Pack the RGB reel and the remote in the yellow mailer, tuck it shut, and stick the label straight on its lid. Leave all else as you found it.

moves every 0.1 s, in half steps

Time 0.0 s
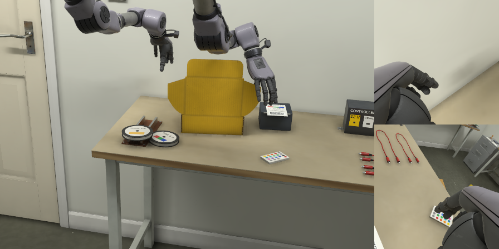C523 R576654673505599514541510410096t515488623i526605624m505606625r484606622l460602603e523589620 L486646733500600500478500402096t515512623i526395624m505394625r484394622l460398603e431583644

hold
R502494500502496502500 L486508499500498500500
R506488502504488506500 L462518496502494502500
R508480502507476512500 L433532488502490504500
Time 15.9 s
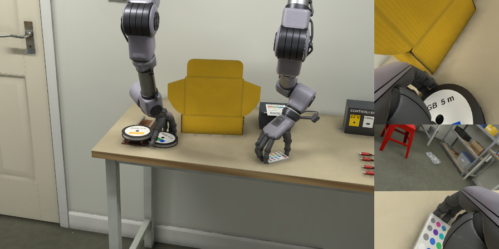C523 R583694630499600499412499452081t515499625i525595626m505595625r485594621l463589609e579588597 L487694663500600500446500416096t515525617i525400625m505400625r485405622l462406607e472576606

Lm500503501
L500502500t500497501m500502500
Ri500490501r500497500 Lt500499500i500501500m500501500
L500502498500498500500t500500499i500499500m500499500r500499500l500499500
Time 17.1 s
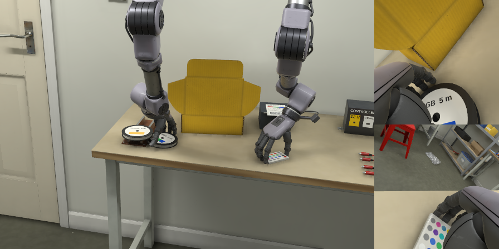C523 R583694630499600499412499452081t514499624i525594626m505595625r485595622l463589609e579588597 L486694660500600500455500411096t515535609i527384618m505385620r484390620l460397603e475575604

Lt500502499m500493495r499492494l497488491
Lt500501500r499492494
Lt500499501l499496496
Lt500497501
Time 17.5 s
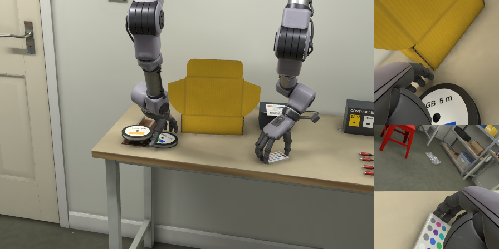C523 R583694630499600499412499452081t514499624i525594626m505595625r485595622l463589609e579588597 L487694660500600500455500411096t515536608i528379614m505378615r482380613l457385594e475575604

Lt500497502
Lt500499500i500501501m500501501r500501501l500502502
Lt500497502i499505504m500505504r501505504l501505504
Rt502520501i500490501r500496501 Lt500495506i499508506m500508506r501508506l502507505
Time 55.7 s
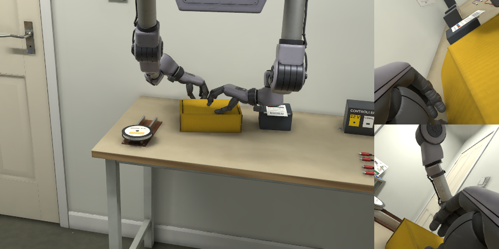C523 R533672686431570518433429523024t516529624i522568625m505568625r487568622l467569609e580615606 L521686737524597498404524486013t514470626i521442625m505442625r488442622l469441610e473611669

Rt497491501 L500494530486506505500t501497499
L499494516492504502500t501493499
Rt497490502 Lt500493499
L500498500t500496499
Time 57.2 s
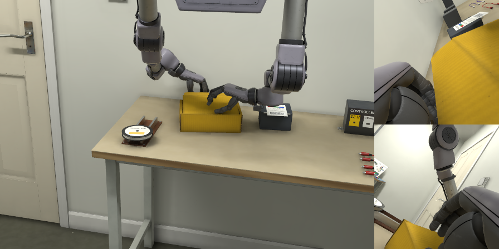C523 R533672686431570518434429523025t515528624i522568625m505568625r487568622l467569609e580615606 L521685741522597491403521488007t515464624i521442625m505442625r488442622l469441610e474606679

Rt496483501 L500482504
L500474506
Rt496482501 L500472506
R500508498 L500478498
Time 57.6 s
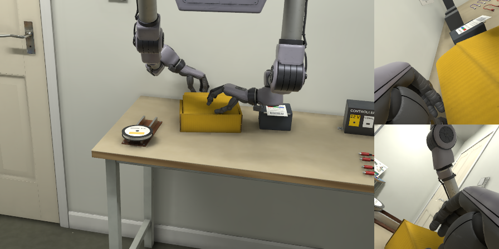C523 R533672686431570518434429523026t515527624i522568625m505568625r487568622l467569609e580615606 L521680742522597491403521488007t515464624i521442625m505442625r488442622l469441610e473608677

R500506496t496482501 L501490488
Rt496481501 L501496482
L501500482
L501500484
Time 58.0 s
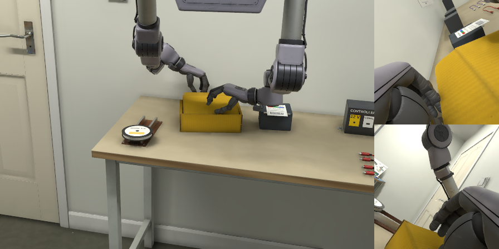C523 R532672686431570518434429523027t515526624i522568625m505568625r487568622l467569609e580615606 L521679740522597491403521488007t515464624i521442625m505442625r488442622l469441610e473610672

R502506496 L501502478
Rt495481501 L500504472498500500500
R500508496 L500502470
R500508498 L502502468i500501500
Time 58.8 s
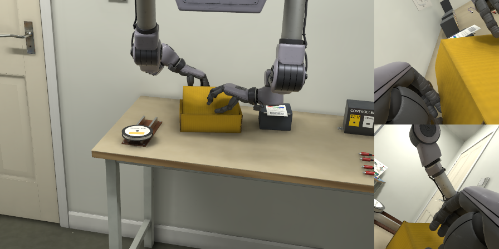C523 R533671685431570518434429523025t515528623i522568625m505568625r487568622l467569609e580614605 L521677730522597491403521487007t515464624i521442625m505442625r488442622l469441610e473614660

L498492468495494490500i500501500
L496488468493488482500
Rt494478501 L496472472491484475500
Rt494477501 L496470472494486470500
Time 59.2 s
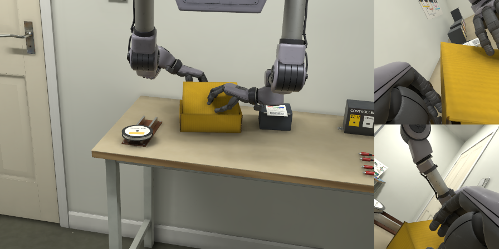C523 R533671685431570518434429523024t514529624i522568625m505568625r487568622l467569609e580614604 L521673724535593489408532478005t514463624i521443625m505442625r488442622l469441610e470616652

Rt495476501 L495482474500490468500
Rt495475501 L495492480503492476500
L499498488501496488500t502501501
Rt496474501 L500500496500500496500i500499501
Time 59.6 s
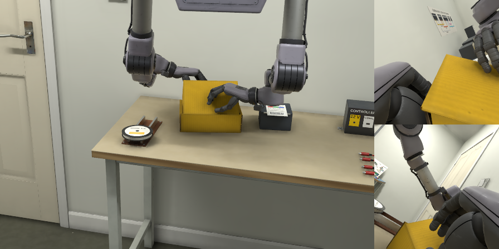C523 R533671685431570518434429523024t514529624i522568625m505568625r487568622l467569609e580614604 L521670720550586492416547473006t514463624i521443625m505442625r488442622l469441610e468617647

Li500499500
Rt496473500 Lt503500500
R500512502490500499500 L500504500
R500512508476500499500 L500512500
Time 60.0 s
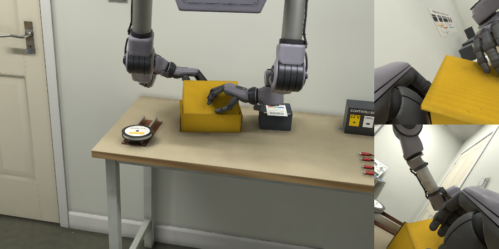C523 R533671685431570517434429525028t516525624i522568625m505568625r487568622l467570609e580614605 L521670720551586492416547474006t514464625i521442625m505442625r488442622l469441610e468617647

R499512512466500498500t498496501i500498500m500499500 L500514504
R499514514462500498500t499510498i500494499m500497499 L502514508t503500499
R499516514460500498500t501521495i499491498m500495499 L502512508
R497516514460500500500t501520495i499492498 L500510504
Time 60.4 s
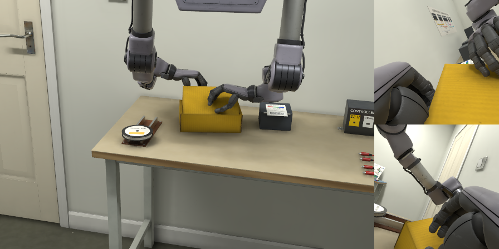C523 R533672687432573499433438541016t516533622i522563624m505565624r487568622l467571609e579615609 L521673722551586491416547474007t514464624i521442625m505442625r488442622l469441610e469617650

R499512510462500500500t499492502i501506501m500503501 L500508506
R500510508468500498500 L500504508
R503504512l501497500 L495498514t501497499i500503499m500502499
R509494519498500498500 L487492521t501491497i500506498m500503498
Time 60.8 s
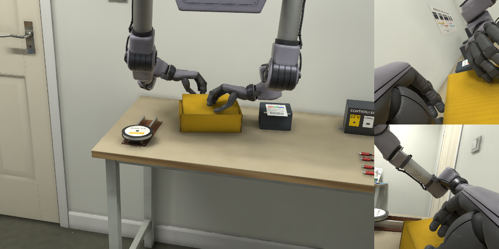C523 R533673688432571484433448553022t516530623i522568625m505568625r487568622l467570609e578616614 L521674724551586491416547474006t516464624i521443625m505443625r488442622l469441610e468616653

R516486529512500497500t499493501 L477484523t500485495i499508497m500504498
R518480537518498495500t498494501 L471474518t501486495i499507498m500504499
R514480543514498497500l500501500 L466470508t499507503i500496502m500497502
R505486550508500498500t500500501 L462468502i500496501
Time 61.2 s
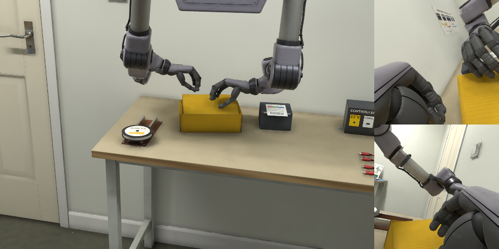C523 R536669696434574491431444546030t515523624i522568625m505568625r487568622l467569609e580617618 L515669727551586492416547474000t516456622i521445625m505446624r488442622l469441610e464616654

R501496552t500502500 L462468500
R499502548 L462466500t500503501m500499500
R500510538 L466470502
R501520524 L470474500
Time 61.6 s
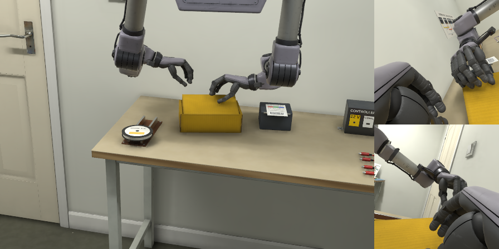C523 R536669706434574492431444546026t516527624i522568625m505568625r487568622l467569609e581618628 L506661728550586492416547474007t515464625i521442625m505443625r488442622l469441610e458615652

R499526514 L478482499
R499524510t498498500
R500518508t498497500
hold
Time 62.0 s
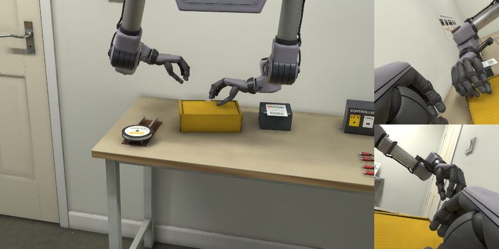C523 R536674709434574492431444546024t517529623i522568625m505568625r487568622l467569609e581618632 L504659727551586492416547474007t515464625i521442625m505443625r488442622l469441610e455615652

R500506500t497494501
hold
Rt496492502
R500490500t495491502 L493498490502500498500
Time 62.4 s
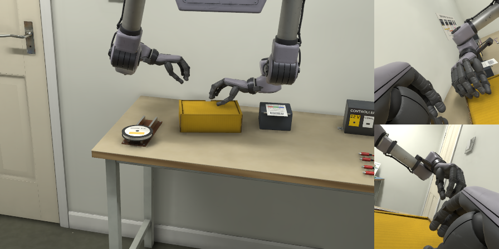C523 R536674709434575492431444546024t517529624i522568625m505568625r487568622l467569609e581618632 L504659727551586492416547474007t515464625i521442625m505443625r488442622l469441610e455615652

R500466500t495490502 L482498471506498494500
R518448501502506498500 L467500448511494491500
R552442507502516494500t501501500 L454500425517494485500
R584456511503526488500t502504499 L456500423517494485500
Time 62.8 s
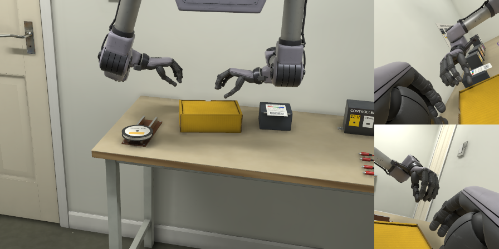C523 R544663711436577498433446551032t513522625i522568625m505568625r487568622l467569609e584618626 L496658715558582502421556476007t515464625i521442625m505443625r488442622l469441610e449615639

R601478514505532486500 L467500444513494489500
R597490515505530486500t501503499 L480500469508496494500
R575498512503524490500t501501500 L493500486
R546500509502516494500
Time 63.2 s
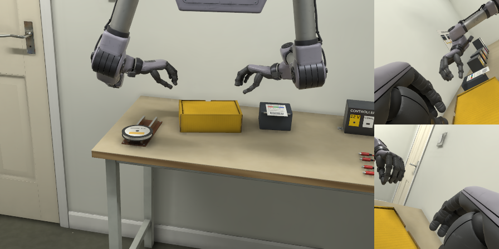C523 R562662714444582512440450562028t515525624i522568625m505568625r487568622l467569609e599616618 L493658709561579508424561477007t515464625i521442625m505443625r488442622l469441610e445613629

hold
hold
hold
hold
R502500500 B500501499
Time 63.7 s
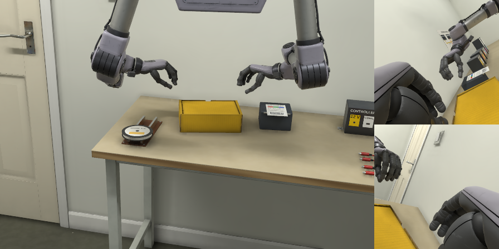C523 R563661714445583513440450563028t515525624i522568625m505568625r487568622l467569609e600616617 L493658709561579508424560477007t515464625i521442625m505443625r488442622l469441610e445613629

B500503494
R500500500 B500508483
B500513470
B500519458
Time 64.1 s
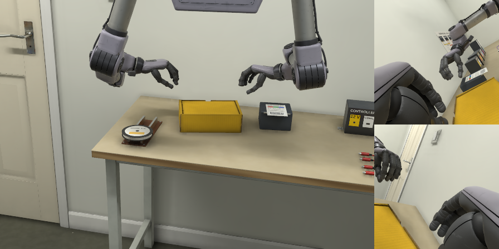C523 R565661712446583516444450566028t515525624i522568625m505568625r487568622l467569609e597615613 L494658711561579505423560481007t515464625i521442625m505443625r488442622l469441610e442613633

B500523448
B500527439
B500530432
B500532427
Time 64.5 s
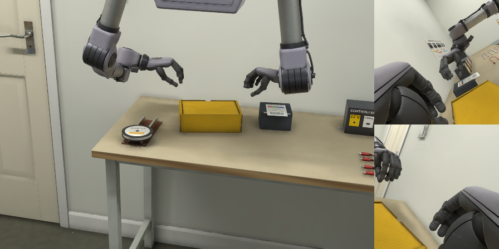C523 R569661705449582525456450575028t515525624i522568625m505568625r487568622l467569609e583615602 L499658717561579494420560495007t515464625i521442625m505443625r488442622l469441610e434613649

B501533425
B501534423
B501533425
B500531429
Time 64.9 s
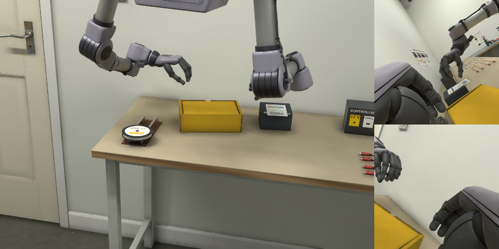C523 R572661696456582536474450583028t515525624i522568625m505568625r487568622l467569609e563615592 L506658723557579480421560513007t515464625i521442625m505443625r488442622l469441610e428613672

B500529433
B500525442
B500522450
B500518460
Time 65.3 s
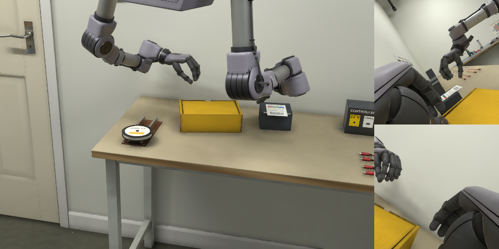C523 R573661687464582544490450586028t515525624i522568625m505568625r487568622l467569609e545615587 L513658726553579470425560527007t515464625i521442625m505443625r488442622l469441610e427613690

B500512473
B500506485
hold
hold
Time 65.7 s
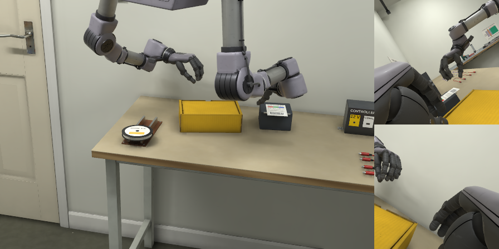C523 R573661685466582545495450587028t515525624i522568625m505568625r487568622l467569609e539615586 L516658726551579467427560531007t515464625i521442625m505443625r488442622l469441610e427613696

hold
hold
R514508493500504498500
R533518482498508496500
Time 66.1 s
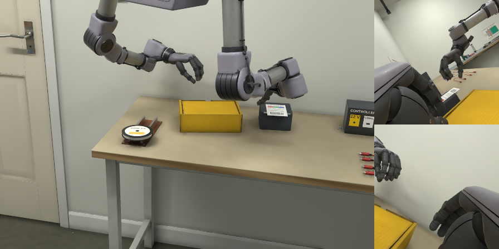C523 R575662684467583546495450587028t515525624i522568625m505568625r487568622l467569609e540615585 L516658726551579467427560531007t515464625i521442625m505443625r488442622l469441610e427613695

R554530471496510494500
R566532464498514492500
R563522455501520488500
R549510451501522488500
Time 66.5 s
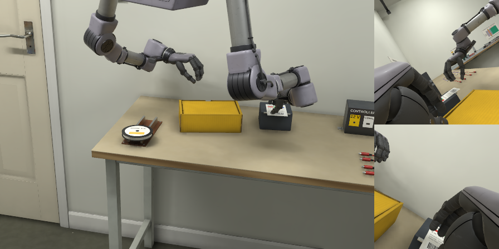C523 R588668677478585548502451587028t515525624i522568625m505568625r487568622l467569609e547612578 L516658727551579467427560531007t515464625i521442625m505443625r488442622l469441610e427613695

R526502461501520490500
R513496477502514492500
R503496490502508496500
R500498496
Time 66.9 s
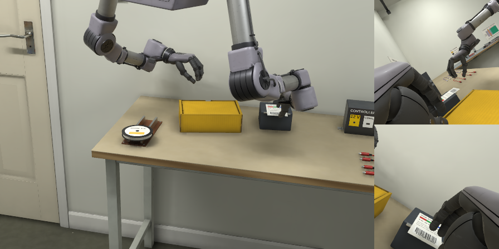C523 R592668671487585551509450586028t515525624i522568625m505568625r487568622l467569609e547609571 L516658726551579467427560531007t515464625i521442625m505443625r488442622l469441610e427613695

R500500500
hold
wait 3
R502500498 L500500498
hold
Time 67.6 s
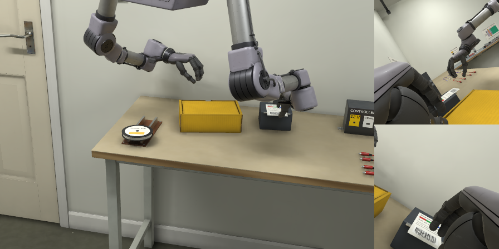C523 R592668670488585551509450586028t515525624i522568625m505568625r487568622l467569609e547609570 L516658726551579467427560531007t515464625i521442625m505443625r488442622l469441610e427613695

hold
hold
R500508504508500498500t500502500i500499500m500498500r500498500l500498500
R500514508516500499500i500501500m500499500
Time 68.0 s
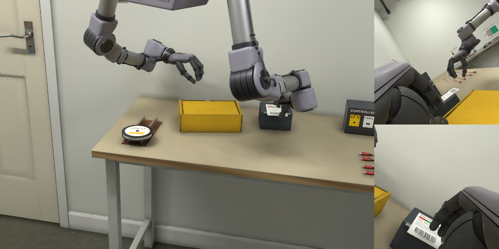C523 R592668671488584553508448585028t515525624i522568625m505568625r487568622l467569609e548609571 L516658726551579467427560531007t515464625i521442625m505443625r488442622l469441610e427613695

R499520512522498497500t500506499i500498500m500499500
R501526514530498498500t500501500m500499500r500499500l500499500
R501528516532500498500t500502500i500499500
R503526516532500498500t500506499i500498500m500498500
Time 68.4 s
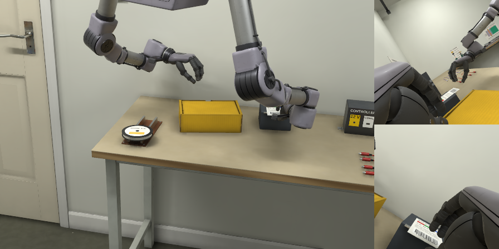C523 R593673674489572569507432573023t515529624i522567625m505566625r488566621l468567609e552611576 L516658726551579467427560531007t515464625i521442625m505443625r488442622l469441610e427613695

R503524516530500498500t500499500i500501500m500499500
R503520514526500495500i500499500
R501514518518500497500m500501500
R501510522510500499500
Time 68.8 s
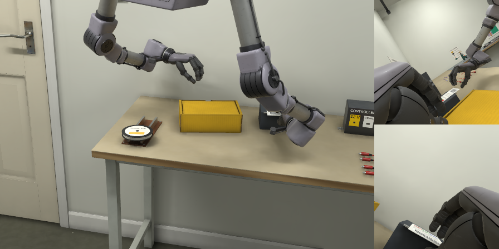C523 R593677678491558581505419558022t515528624i522566625m505565625r488566621l468567609e557613587 L516658726551579467427560531007t515464625i521442625m505443625r488442622l469441610e427613695

R503506524
R503502522t500501500i500499500m500498500r500499500l500498500
R501500520t500504500i500496500m500495500r500495500l501495500
R501500518l501495500
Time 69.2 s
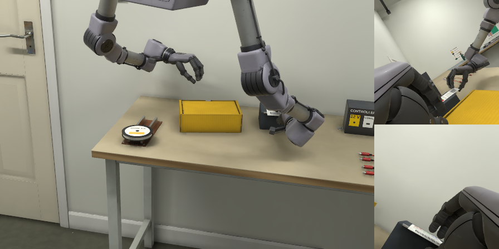C523 R594678683491556582505418557020t515529624i522564625m505564625r488565622l468565609e558614593 L516658726551579467427560531007t515464625i521442625m505443625r488442622l469441610e427613695

R501500512t500504500i500496500m500495500r500495500l501495500
Rt500504500i500496500m500495500r500495500l501495500
R500502498i500496500m500495500r500495500l501495500
Rt500504500i500496500m500495500r500495500l501495500
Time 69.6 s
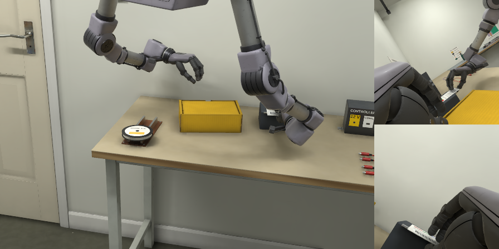C523 R594678685491556582505418557009t515534624i522559625m505558625r488558622l470558609e558614594 L516658726551579467427560531007t515464625i521442625m505443625r488442622l469441610e427613695

Rt500504500i500496500m500495500r500495500l501495500
Rt500504500i500495500m500499500r500495500l501495500
Rt500505500i500495500m500500499r500496500
R500502502t500501500i500495500r500499500
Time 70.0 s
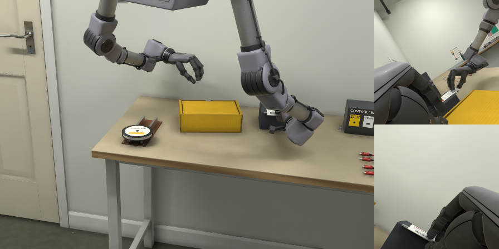C523 R594678684491556582505418557004t515536625i521554625m505556626r489554623l471553610e558614594 L516658726551579467427560531007t515464625i521442625m505443625r488442622l469441610e427613695

Rt500505498i500499499m500497499r500497499l500498500
Rt501509497i500498498m500496499
hold
R500498502
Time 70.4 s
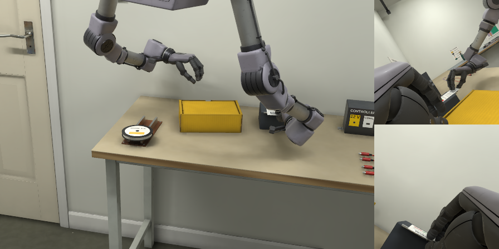C523 R594677684491556582505418557002t515537624i521553624m505555625r489554622l471551610e558614594 L516658726551579467427560531007t515464625i521442625m505443625r488442622l469441610e427613695

R500494502
R500492502t500506498
R500486502i500498499m500497499r500497499
R500468502
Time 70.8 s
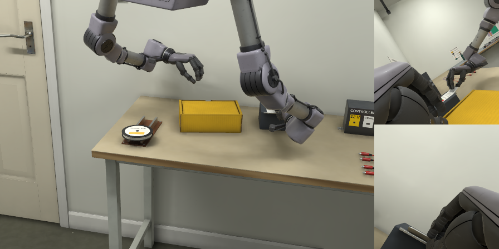C523 R594675685491556582505418557000t515540624i521553624m505554625r489553622l471551610e557614592 L516658726551579467427560531007t515464625i521442625m505443625r488442622l469441610e427613695

R500448500
R500434496i500497499
R500424496
R498420500t501503499
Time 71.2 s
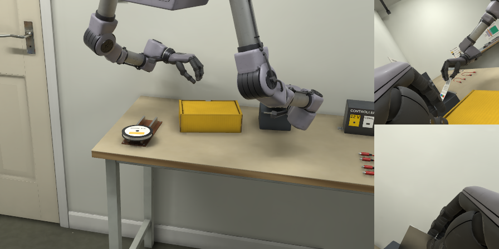C523 R594662685491557582505418557000t515540623i521553624m505553625r489551621l471551610e554612581 L516658726551579467427560531007t515464625i521442625m505443625r488442622l469441610e427613695

R494420504502496500500
R477442513502480500500
R457468522502466502500
R432482532498460500500
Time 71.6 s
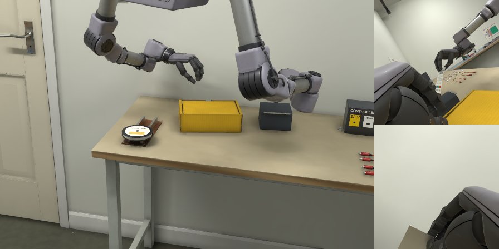C523 R588649687479556580498418557000t515540623i521552624m505553625r489551621l471551610e554611578 L516658726551579467427560531007t515464625i521442625m505443625r488442622l469441610e427613695

R410486535492458498500
R398490534488458497500
R398490534486460497500
R398488536486460495500
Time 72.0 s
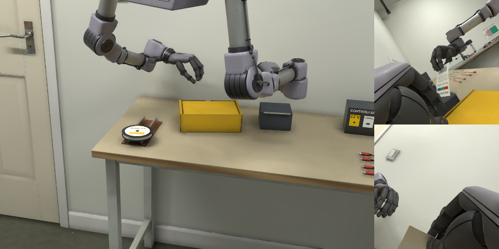C523 R566647694458562566478423559000t515540623i521552624m505553625r489551621l471551610e544616590 L516658726551579467427560531007t515464625i521442625m505443625r488442622l469441610e427613695

R402488535486462495500
R420490528488470497500
R445492519490478499500
R473496509
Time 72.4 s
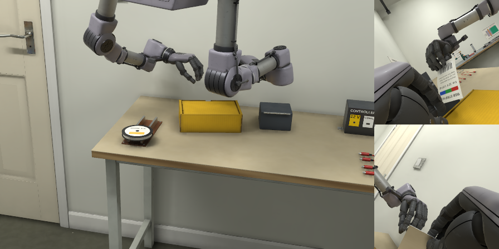C523 R549645699447569549463429559000t515540623i521552624m505553625r489551621l471551610e532618605 L516658726551579467427560531007t515464625i521442625m505443625r488442622l469441610e427613695

R492498504
hold
hold
hold
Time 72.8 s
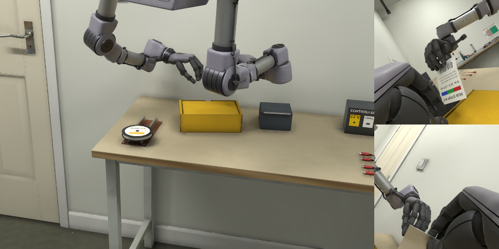C523 R548645699446569548462429559000t515540623i521552624m505553625r489551621l471551610e531618606 L516658726551579467427560531007t515464625i521442625m505443625r488442622l469441610e427613695

B500497505
B500493513
B500488523
R500500498 B500483533
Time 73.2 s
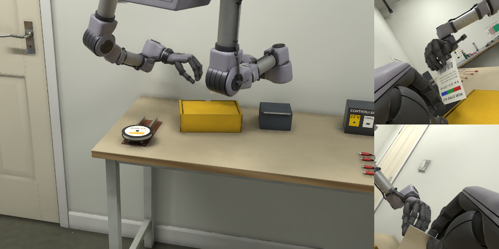C523 R547645700444569546460429558000t515540623i521552624m505553625r489551621l471551610e534618606 L514658725552579469426560528007t515464625i521442625m505443625r488442622l469441610e427613691

Rt500502499 B501478541
B501475548
B501471556
B501467564
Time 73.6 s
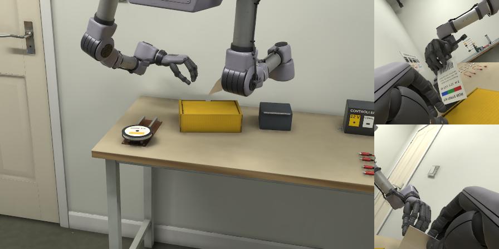C523 R546645701438569538452429551000t515540623i521552624m505553625r489551621l471551610e547618606 L510658722556579477422560517007t515464625i521442625m505443625r488442622l469441610e428613675

B502464570
B502462573
B503460576
B503459578
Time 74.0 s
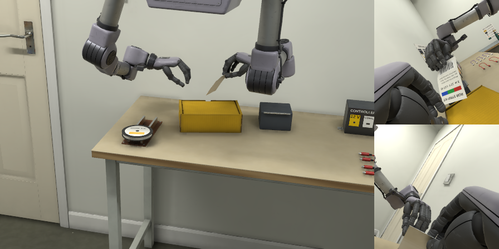C523 R544645702431569523442429540000t515540623i521552624m505553625r489551621l471551610e566618610 L504658714560579490420560500007t515464625i521442625m505443625r488442622l469441610e435613651

B503459580
B502459580
B502460578
B502460578
